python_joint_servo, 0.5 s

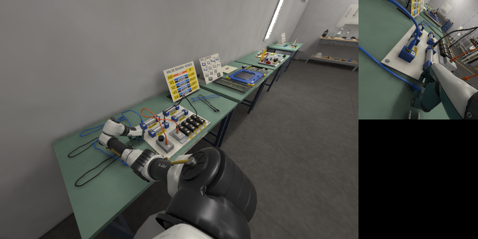R joints 41 11 47 -29 -98 107, 513 -451 18, 3 -4 -100, -44 -90 3, 13, tips 18 27 107, 17 67 108, 7 44 75, -10 40 66, -21 39 60. Torso joints 409. Base. Head -64 40. Camera 33 -80 660, 32 -68 -65, -90 -43 1
arm.servo_j([0.718, 0.197, 0.815, -0.505, -1.708, 1.875])
arm.gripper.move(0.013)
arm.move_thumb(0.018, 0.027, 0.107)
arm.move_index(0.017, 0.067, 0.108)
arm.move_middle(0.007, 0.044, 0.075)
arm.move_ring(-0.010, 0.040, 0.066)
arm.move_little(-0.021, 0.039, 0.060)
torso.move(0.409)
base.move(0.000, 0.000, 0.000)
head.move(-1.125, 0.706)

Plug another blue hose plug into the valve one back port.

arm.servo_j([0.927, 0.169, 0.343, -0.606, -1.616, 1.984])
arm.gripper.move(0.012)
arm.move_thumb(0.017, 0.028, 0.107)
arm.move_index(0.018, 0.066, 0.108)
arm.move_ring(-0.010, 0.040, 0.067)
arm.move_little(-0.021, 0.039, 0.059)
